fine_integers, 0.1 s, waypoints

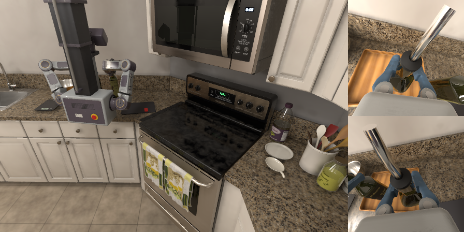R 443 22 303, 86 28 -42, 31 -95 0, 23. L 444 192 288, 90 5 -43, 6 -100 0, 24. Base. Camera -1080 -738 794, 86 12 -50, 14 -99 1
44340,2246,30279,-24838,-3959,-15901,2304,44428,19183,28777,-26268,-688,-16594,2445,0,0,0

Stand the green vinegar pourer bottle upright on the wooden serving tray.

44381,2234,30432,-24781,-4095,-15873,27,44415,19113,28948,-26186,-735,-16687,0,-1117,2883,705
